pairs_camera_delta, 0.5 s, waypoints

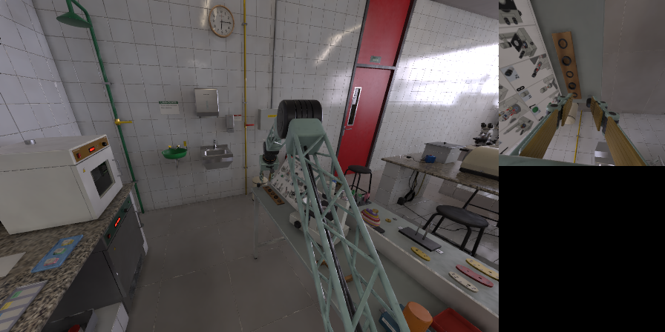R 127 98 1268, -1 61 79, -99 8 -7, 48. Base. Camera 713, 0 -93 -37

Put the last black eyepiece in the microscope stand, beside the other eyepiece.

position x=-44 y=+25 z=+85 rotation rx=+6.4 ry=-0.4 rz=+3.6 | base forward=+0 left=+0 turn_left=+0.0
